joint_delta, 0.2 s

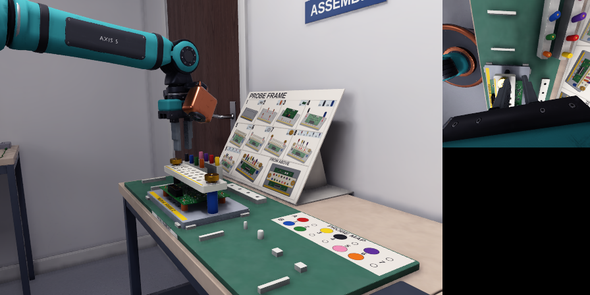R joints -10 -9 107 0 82 88, 554 82 133, 0 0 -100, 98 20 0, 24. Camera 178 -729 265, 51 84 -16, 85 -52 -3

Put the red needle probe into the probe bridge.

R476558456500486594500
